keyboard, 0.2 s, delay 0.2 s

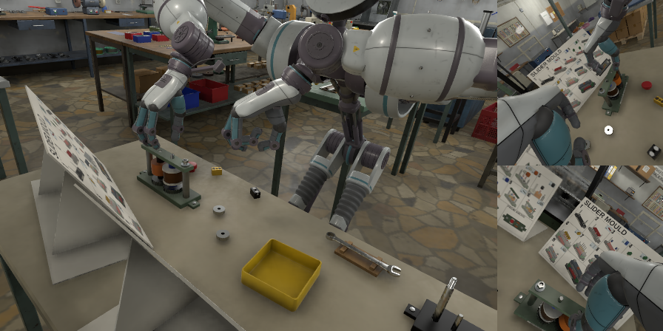R -194 361 805, 0 100 1, -66 0 -75, 45, tips 21 25 153, 30 90 154, 5 91 154. L 30 321 670, 1 100 0, 99 -1 15, 9, tips 24 -37 133, 26 -79 135, 9 -54 92. Base. Camera 514, 3 47 88, 100 -7 0

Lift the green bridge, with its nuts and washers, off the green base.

R> x1 L> x1
